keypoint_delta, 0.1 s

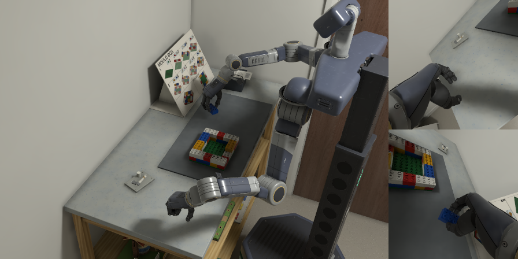R 119 1186 1686, 1 100 0, -87 1 -49, 26, tips 15 26 124, 24 66 126, 6 67 125, -10 40 61, -21 40 55. L -12 1191 1025, 0 100 -1, 83 0 -56, 39, tips 15 -19 124, 24 -73 125, 7 -73 125, -10 -40 66, -21 -39 59. Base. Camera 1269, 2 62 79, 100 -3 0

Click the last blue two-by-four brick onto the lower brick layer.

R508479458488499488510499510t503531489i498483495m500486495r500500497l500500498 L500500500504500497496500502t500500500i500500500m500500500r500500500l500500500
